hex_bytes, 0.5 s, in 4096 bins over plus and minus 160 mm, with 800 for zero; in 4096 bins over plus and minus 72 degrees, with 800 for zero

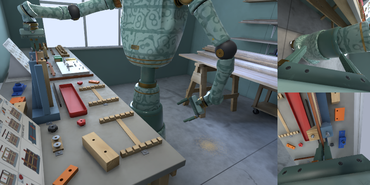R -573 193 980, 0 100 0, -87 0 -50, 5. L 294 519 933, -75 62 23, -23 -58 78, 110. Base. Camera 1258, 2 39 92, 100 -4 0

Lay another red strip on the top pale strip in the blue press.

7FF8019B8800800800FFA800800800800800800000800800800
